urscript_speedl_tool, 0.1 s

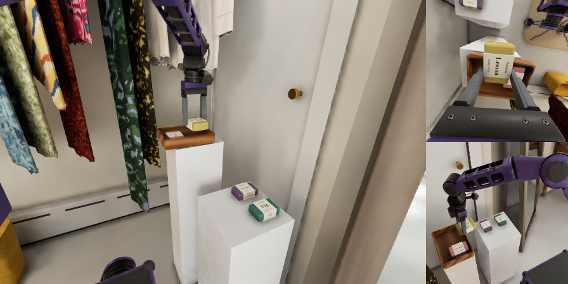R -64 189 667, -2 100 5, -86 0 -51, 54. Camera 1070, 1 38 93, 100 -3 0

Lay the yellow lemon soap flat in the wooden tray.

speedl(in_tool([-0.244, -0.005, 0.031, -0.01, 0.01, 0.12]), a=5)
rq_move(111)
